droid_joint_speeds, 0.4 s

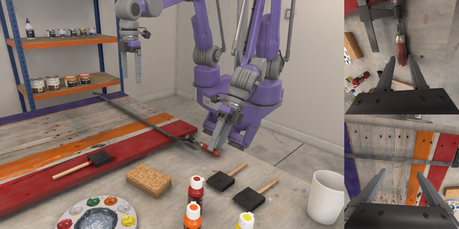R joints -11 17 95 -2 82 11, 488 -76 192, 0 0 -100, 0 100 0, 80. L joints 18 14 144 14 55 67, 419 293 24, 49 0 -87, -87 0 -48, 33. Torso joints 275. Camera 978 706 434, -61 -68 -40, -75 66 2

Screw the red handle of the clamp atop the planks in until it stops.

[0.00, 0.00, 0.00, 0.00, 0.00, 0.00, 0.00, -0.19, 0.42, -0.70, -0.49, 1.23, 0.36, 0.64, 0.000]
